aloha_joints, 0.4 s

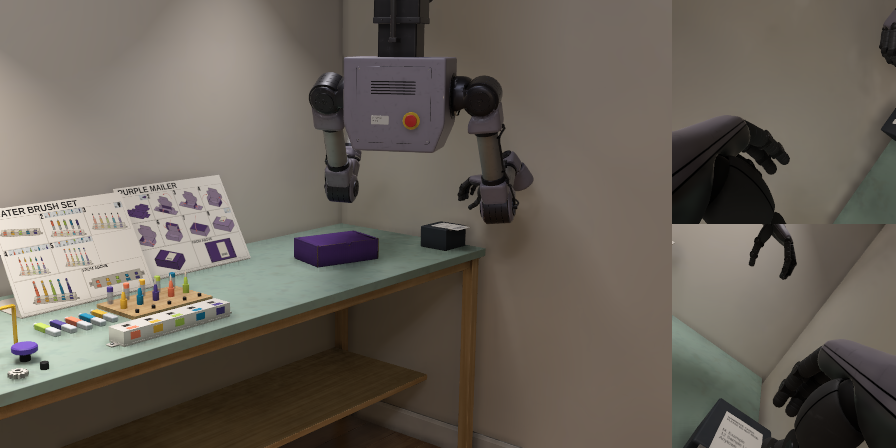R joints 13 7 101 67 -74 -57, 537 -110 172, 26 50 -83, 38 74 56, 29, tips 15 25 124, 22 69 125, 5 69 125, -13 70 122, -33 70 110. L joints 24 2 132 17 -103 -28, 523 237 357, 36 11 -92, -78 58 -24, 78, tips 15 0 125, 25 -93 126, 5 -93 125, -15 -93 122, -38 -92 108. Torso joints 612. Base. Camera -2486 -590 693, 94 29 -19, 30 -95 0
[0.424, 0.033, 2.300, 0.304, -1.805, -0.496, 0.82, 0.015, 0.000, 0.125, 0.025, -0.093, 0.126, 0.005, -0.093, 0.125, -0.015, -0.093, 0.122, -0.038, -0.092, 0.108, 0.220, 0.119, 1.766, 1.177, -1.283, -0.996, 0.30, 0.015, 0.025, 0.124, 0.022, 0.069, 0.125, 0.005, 0.069, 0.125, -0.013, 0.070, 0.122, -0.033, 0.070, 0.110, 0.612, 0.000, 0.000, 0.000]

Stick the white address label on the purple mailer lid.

[0.419, 0.029, 2.300, 0.301, -1.803, -0.499, 0.82, 0.015, 0.000, 0.125, 0.024, -0.094, 0.126, 0.005, -0.094, 0.126, -0.015, -0.093, 0.122, -0.038, -0.092, 0.108, 0.206, 0.153, 1.699, 1.301, -1.225, -1.091, 0.31, 0.015, 0.025, 0.124, 0.022, 0.069, 0.125, 0.005, 0.068, 0.125, -0.013, 0.070, 0.122, -0.033, 0.070, 0.110, 0.612, 0.000, 0.000, 0.000]
